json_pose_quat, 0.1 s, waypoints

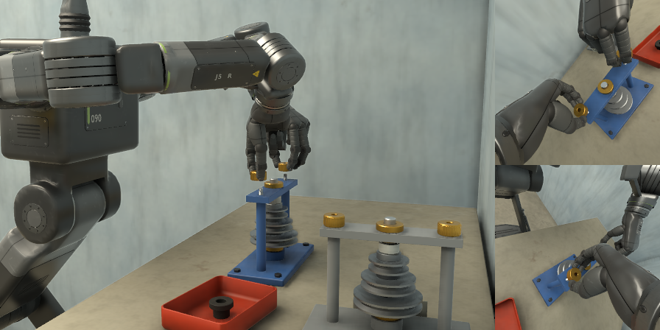R 457 -77 1002, 0 0 -100, -46 89 0, 22, tips 15 29 124, 24 67 125, 7 65 125, -10 43 56, -22 42 51. L 460 81 996, 0 0 -100, -93 38 1, 24, tips 15 -27 124, 24 -66 125, 6 -66 125, -10 -42 60, -21 -40 55. Base. Camera 781 -1010 1168, -34 93 -15, 94 35 -1
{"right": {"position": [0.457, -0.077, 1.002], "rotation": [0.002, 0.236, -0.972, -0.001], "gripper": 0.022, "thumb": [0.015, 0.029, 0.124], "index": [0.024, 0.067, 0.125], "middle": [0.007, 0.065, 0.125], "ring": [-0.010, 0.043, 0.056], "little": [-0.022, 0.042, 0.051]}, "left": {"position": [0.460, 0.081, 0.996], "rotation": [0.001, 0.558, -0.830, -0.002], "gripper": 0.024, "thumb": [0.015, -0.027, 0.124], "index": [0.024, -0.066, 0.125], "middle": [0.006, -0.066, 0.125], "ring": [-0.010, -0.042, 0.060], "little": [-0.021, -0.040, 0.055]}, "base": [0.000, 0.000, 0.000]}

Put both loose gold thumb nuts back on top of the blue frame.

{"right": {"position": [0.461, -0.077, 0.997], "rotation": [-0.003, 0.418, -0.909, 0.001], "gripper": 0.008, "thumb": [0.015, 0.040, 0.121], "index": [0.023, 0.062, 0.124], "middle": [0.006, 0.059, 0.123], "ring": [-0.011, 0.042, 0.058], "little": [-0.021, 0.042, 0.052]}, "left": {"position": [0.460, 0.079, 0.997], "rotation": [0.002, 0.760, -0.649, -0.001], "gripper": 0.008, "thumb": [0.017, -0.045, 0.119], "index": [0.023, -0.057, 0.123], "middle": [0.006, -0.058, 0.123], "ring": [-0.010, -0.042, 0.058], "little": [-0.021, -0.041, 0.054]}}
